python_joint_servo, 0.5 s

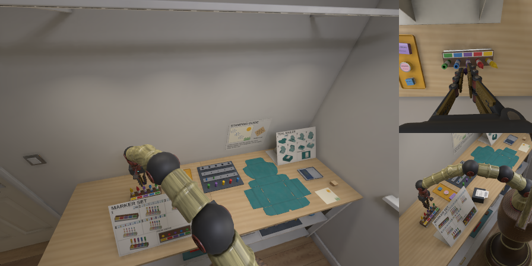R joints -24 51 16 56 0 56 29, 738 314 158, 1 -1 -100, 9 100 0, 9. Torso joints 361. Base. Camera 64 167 1017, 75 -28 -60, -35 -94 1
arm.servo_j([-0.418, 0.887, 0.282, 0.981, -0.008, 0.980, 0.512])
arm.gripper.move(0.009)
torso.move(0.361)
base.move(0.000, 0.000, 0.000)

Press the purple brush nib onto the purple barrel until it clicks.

arm.servo_j([-0.430, 0.903, 0.274, 0.962, -0.002, 0.987, 0.521])
arm.gripper.move(0.000)
